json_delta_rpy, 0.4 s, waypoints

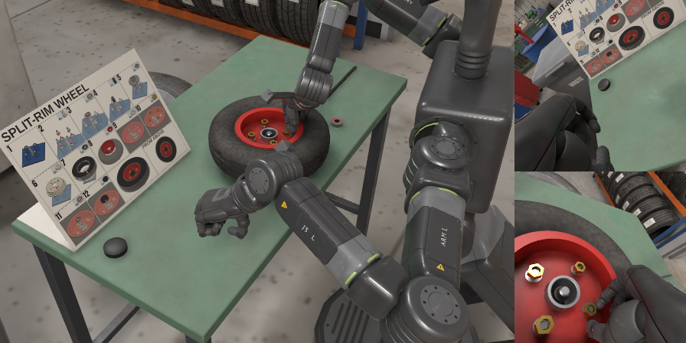R 401 -41 82, 0 1 -100, 58 -81 0, 8, tips 16 31 124, 15 64 125, 6 44 74, -10 40 66, -21 39 60. L 372 421 169, 1 0 -100, -100 0 -1, 9, tips 18 -30 106, 18 -65 108, 6 -43 74, -10 -40 66, -21 -39 59. Base. Camera 42 1039 940, 29 -69 -66, -92 -39 0

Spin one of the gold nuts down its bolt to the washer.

{"right": {"position": {"x": 20.3, "y": -3.4, "z": 0.3}, "rotation": {"roll": 0.0, "pitch": 0.1, "yaw": -0.1}, "thumb": {"thumb_x": -0.5, "thumb_y": -0.2, "thumb_z": 0.1}, "index": {"index_x": 0.3, "index_y": -1.0, "index_z": -0.5}, "middle": {"middle_x": 0.5, "middle_y": 0.1, "middle_z": -0.2}, "ring": {"ring_x": 0.0, "ring_y": 0.1, "ring_z": 0.0}, "little": {"little_x": 0.2, "little_y": -0.5, "little_z": -0.4}}, "left": {"position": {"x": -0.8, "y": 0.4, "z": 0.1}, "thumb": {"thumb_x": 0.0, "thumb_y": -0.4, "thumb_z": 0.1}, "index": {"index_x": 0.0, "index_y": 0.9, "index_z": 0.0}, "middle": {"middle_x": 0.0, "middle_y": 0.0, "middle_z": 0.1}, "ring": {"ring_x": -0.1, "ring_y": 0.2, "ring_z": -0.6}, "little": {"little_x": 0.0, "little_y": -0.2, "little_z": -0.7}}, "base": {"forward": -0.1, "left": 0.2, "turn_left": 0.0}}
